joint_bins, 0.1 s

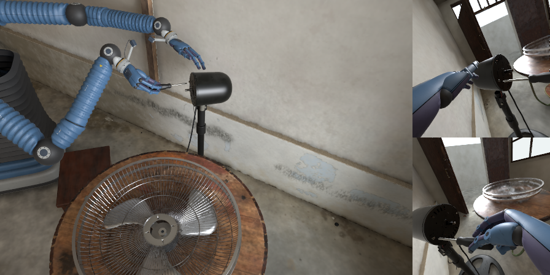R joints 64 38 -27 108 -4 -105 124, 896 -429 834, 81 -5 -58, -8 -100 -3, 17, tips 15 27 144, 23 56 142, 7 61 142, -9 36 58. L joints 106 -8 -78 33 111 -37 -14, 1037 -331 828, 2 -53 -85, -69 61 -40, 5, tips 62 -120 84, 26 -137 132, -5 -143 138, -21 -132 135. Torso joints 125. Camera 765 -1476 1616, 23 65 -73, 96 -29 5

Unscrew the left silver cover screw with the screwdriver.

125 120 145 125 146 125 136 4 128 128 128 128 128 128 128 128 128 128 128 128 128 128 128 128 128 128 128 11 128 128 128 128 128 128 128 128 128 128 128 128 128
